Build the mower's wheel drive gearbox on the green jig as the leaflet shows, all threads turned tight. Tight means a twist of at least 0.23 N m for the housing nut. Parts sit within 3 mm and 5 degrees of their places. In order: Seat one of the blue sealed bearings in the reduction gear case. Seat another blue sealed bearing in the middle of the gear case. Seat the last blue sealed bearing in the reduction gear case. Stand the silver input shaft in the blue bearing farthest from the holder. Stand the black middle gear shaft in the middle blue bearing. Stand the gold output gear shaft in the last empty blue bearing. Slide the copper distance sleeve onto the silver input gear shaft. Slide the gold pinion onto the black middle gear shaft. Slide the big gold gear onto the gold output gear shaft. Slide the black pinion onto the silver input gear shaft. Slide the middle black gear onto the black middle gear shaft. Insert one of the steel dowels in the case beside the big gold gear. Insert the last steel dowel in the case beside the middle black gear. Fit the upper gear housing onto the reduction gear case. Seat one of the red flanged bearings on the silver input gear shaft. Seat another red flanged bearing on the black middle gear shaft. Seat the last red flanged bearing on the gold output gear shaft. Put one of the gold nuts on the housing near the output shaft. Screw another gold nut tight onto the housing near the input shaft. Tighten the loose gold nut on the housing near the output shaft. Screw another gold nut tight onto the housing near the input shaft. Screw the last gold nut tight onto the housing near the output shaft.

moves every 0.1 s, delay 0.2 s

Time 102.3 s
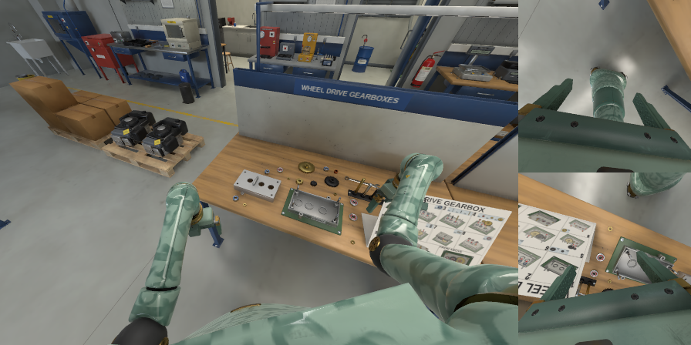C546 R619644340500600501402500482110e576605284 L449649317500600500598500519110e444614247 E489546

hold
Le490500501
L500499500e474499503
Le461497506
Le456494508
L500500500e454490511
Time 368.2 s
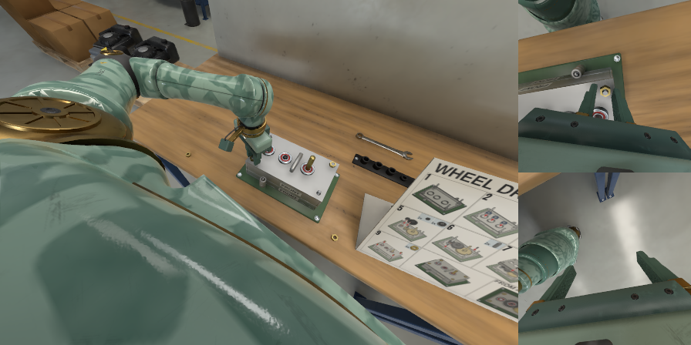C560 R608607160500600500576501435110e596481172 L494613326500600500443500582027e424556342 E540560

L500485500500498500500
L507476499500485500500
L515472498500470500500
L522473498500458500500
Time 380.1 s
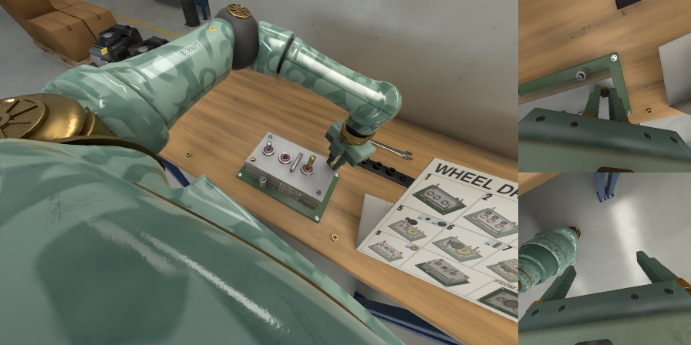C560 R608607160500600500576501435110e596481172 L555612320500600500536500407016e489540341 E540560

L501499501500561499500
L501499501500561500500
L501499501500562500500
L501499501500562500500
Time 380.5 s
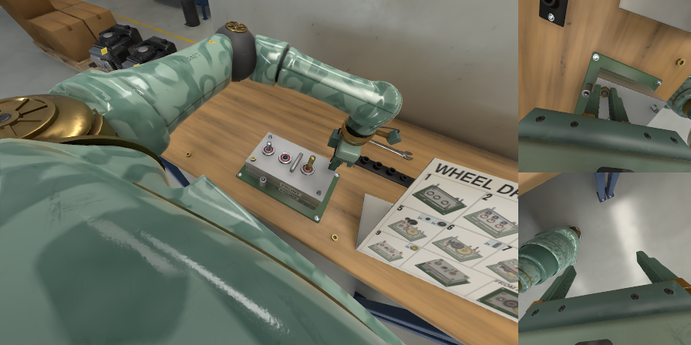C560 R608607160500600500576501435110e596481172 L555612320500600500451500413016e487546341 E540560

L501499501500561499500
L502499501500561499500
L502499502500561500500
L502499502500561499500
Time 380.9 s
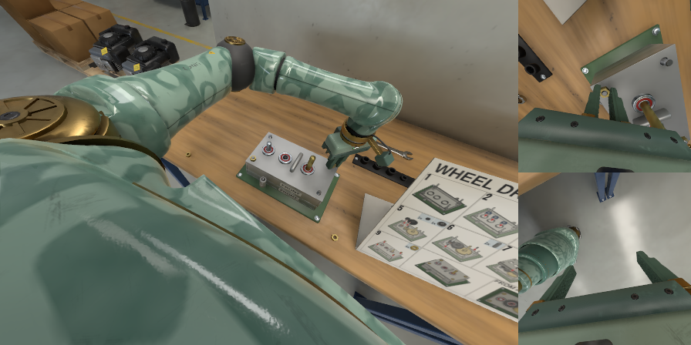C560 R608607160500600500576501435110e596481172 L555613320500600500402500482016e487551341 E540560

L502499502500561499500
L502499502500561499500
L503499501500561499500
L503499501500561499500
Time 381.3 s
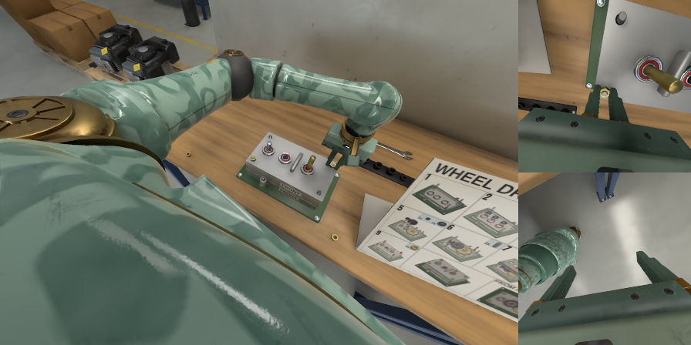C560 R608607160500600500576501435110e596481172 L554613320499600500423500564016e486556340 E540560

L503498501500561499500
L503498501500561499500
L503498501500561499500
L503498501500548499500
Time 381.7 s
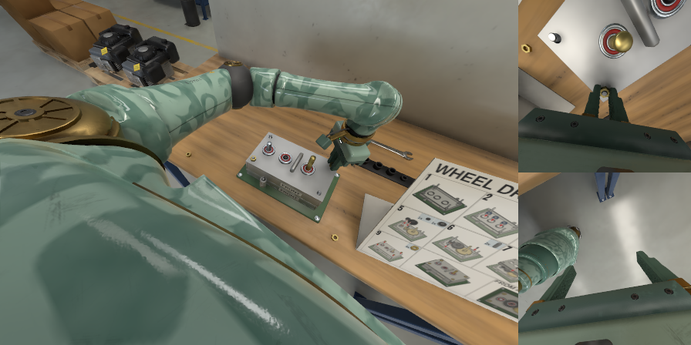C560 R608607160500600500576501435110e596481172 L554613320499600500499500600016e486561338 E540560

L503498501500525499500
hold
hold
hold
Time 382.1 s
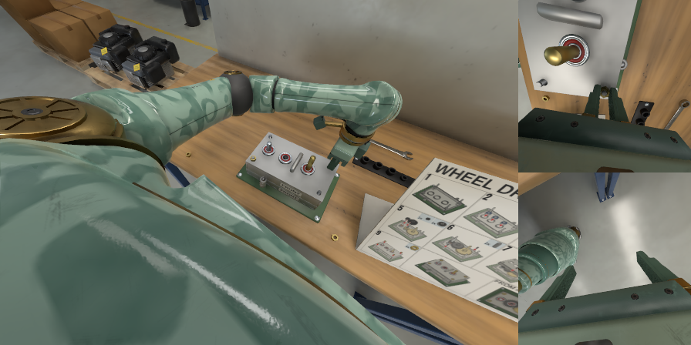C560 R608607160500600500576501435110e596481172 L554613320500600500560500580016e486564337 E540560

L503498501500500499511
hold
L502499500
hold
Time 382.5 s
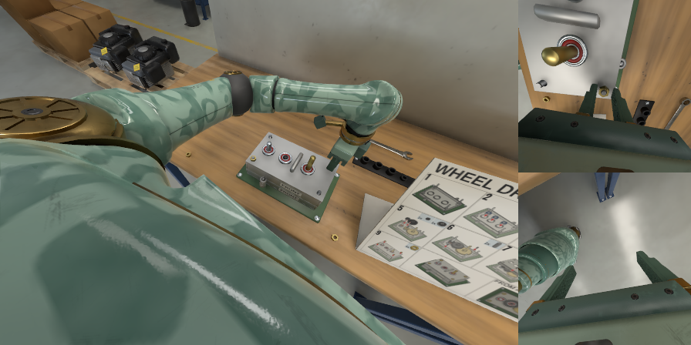C560 R608607160500600500576501435110e596481172 L555612320500600500561500580027e485564337 E540560

L499500499499487500500
L499500500499464500500e500496502
L500500500500446500500
L500499500500440500500
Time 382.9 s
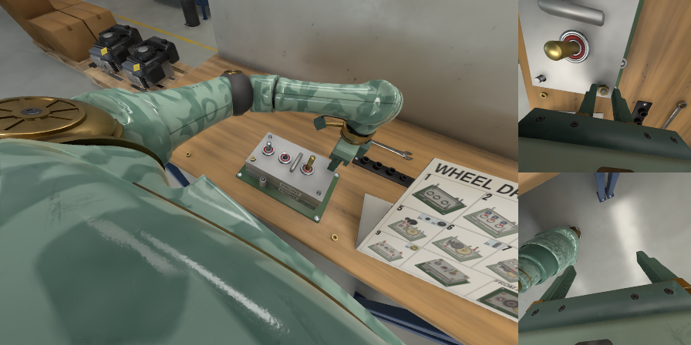C560 R608607160500600500576501435110e596481172 L555613320500600499550500587027e486564337 E540560

L499499500500440500500
L499499500500440500500
L499500499500439500500
L500500499500439500500
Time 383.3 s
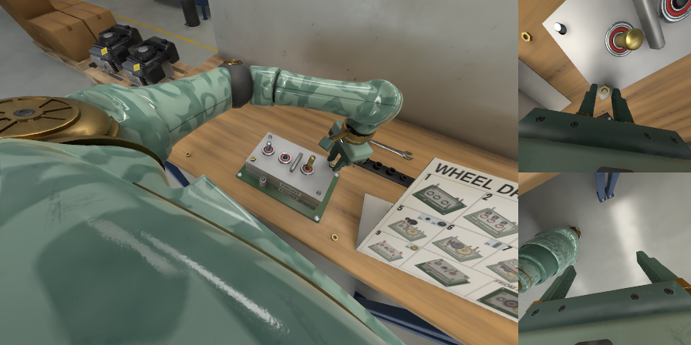C560 R608607160500600500576501435110e596481172 L555612320500600500458500591027e486558339 E540560

L500500500500439500500
L499499500500439500500
L499499500500440500500e501491502
L499499500500440500500
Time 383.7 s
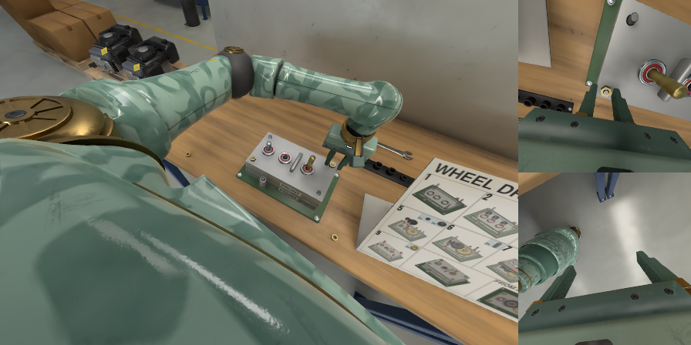C560 R608607160499600500576501435110e596481172 L555613320500600500407500536027e486554340 E540560

L500500500500439500500
L500500500500439500500
L500500499500439500500
L499499500500440500500
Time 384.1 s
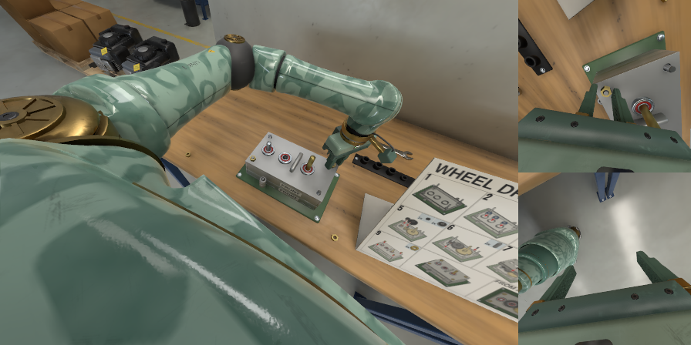C560 R608606160499600500576501435110e596481172 L555612320500600500413500451027e487550341 E540560

L499499500500440500500
L499499500500439500500
L500499499500439500500
L500500500500439500500
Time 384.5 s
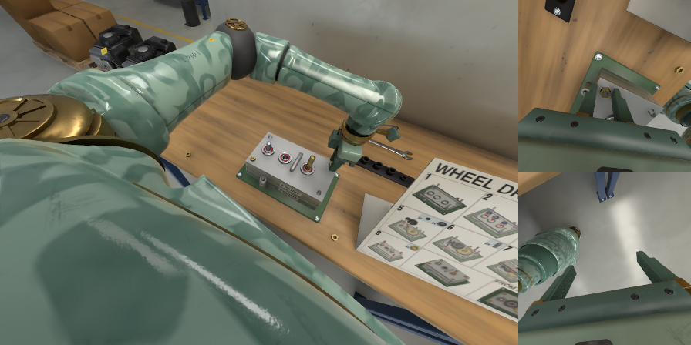C560 R608606160500600500576501435110e596481172 L555612320500600500481500402027e488544341 E540560

L500500500500440500500
L499500500500440500500
L499499499500439500500
L499499500500439500500
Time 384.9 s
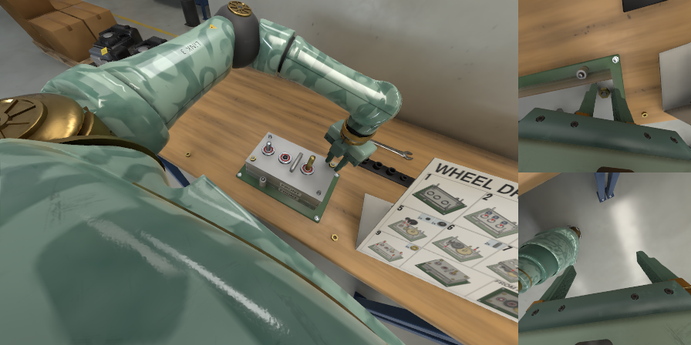C560 R608606160500600500576501435110e596481172 L555612320500600500563500422027e489538341 E540560

L500499500500452499500
L500500500500476500500
L499500499500493500500
hold
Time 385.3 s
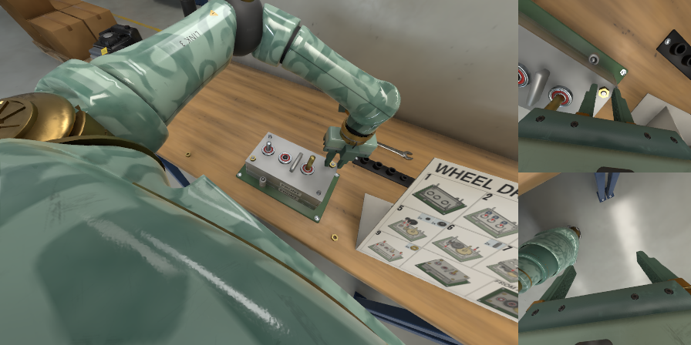C560 R608606160499600500576501435110e596481172 L555612320500600500599500485027e490533340 E540560

hold
hold
L500500500500501500473
hold
hold
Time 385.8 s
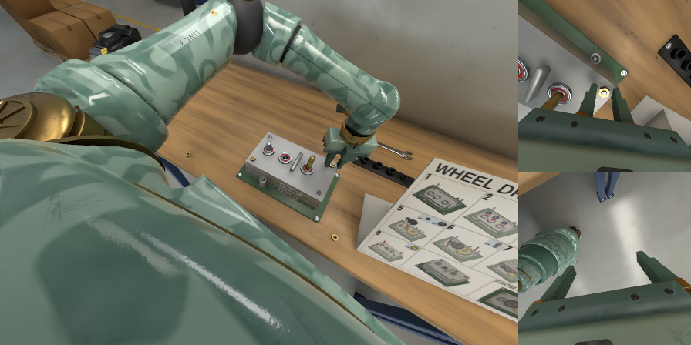C560 R608606160499600500576501435110e596481172 L555612320500600500599500487027e491532340 E540560

hold
L501499500500513500500
L501499500500536500500
L501499500500554500500
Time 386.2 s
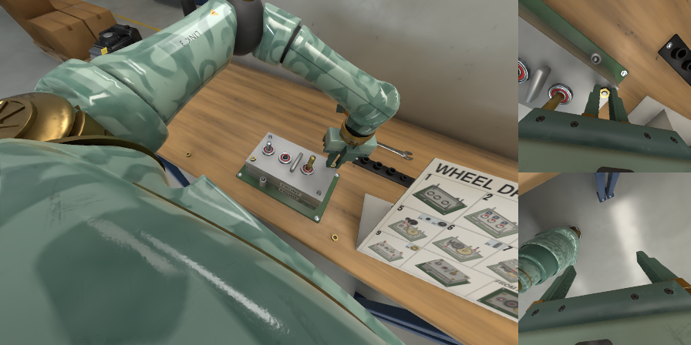C560 R608606160500600500576501435110e596481172 L555612320500600500599500485016e491532340 E540560

L501499500500560500500
L501499500500561500500
L501499500499561500500
L501499500499561500500
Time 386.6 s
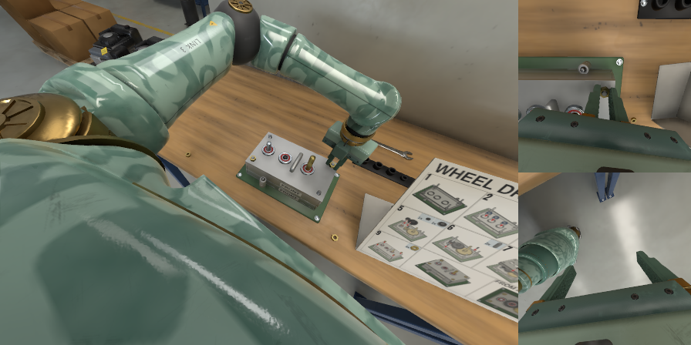C560 R608606160500600500576501435110e596481172 L555613320500600500563500422016e490537341 E540560

L501499500499561499500
L501499500500562499500
L501499501500562499500
L501499501500561500500
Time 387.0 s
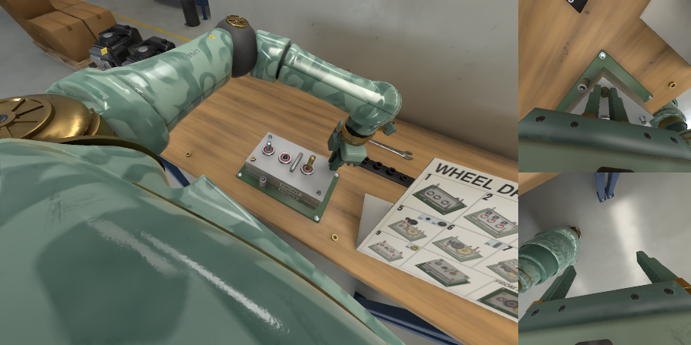C560 R608606160500600500576501435110e596481172 L555613320500600500481500402016e488543341 E540560

L501499501500561500500
L501499501500562499500
L501498501500561499500
L502498502500561499500
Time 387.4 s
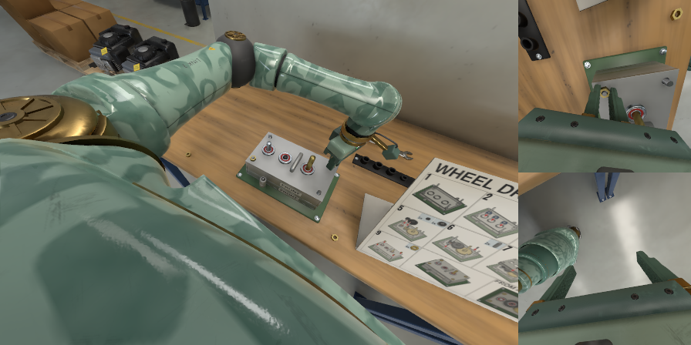C560 R608606160500600500576501435110e596481172 L555613320500600500413500451016e487548341 E540560

L502498502500561500500
L502498502500561499500
L502498502500561499500
L502498502500562499500
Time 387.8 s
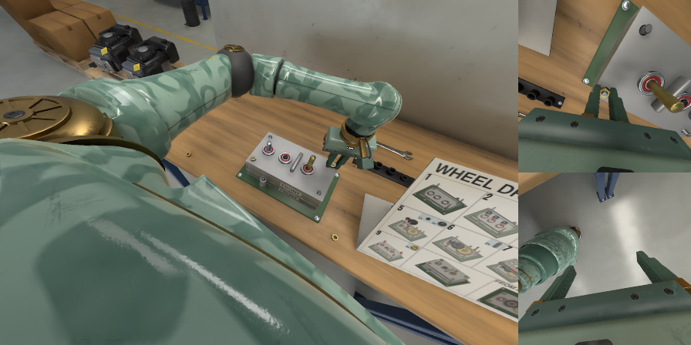C560 R608606160500600500576501435110e596481172 L554613320499600500406499535016e487554340 E540560

L503498502500561499500
L503498501500562499500
L503498501500561499500
L503498501500561499500
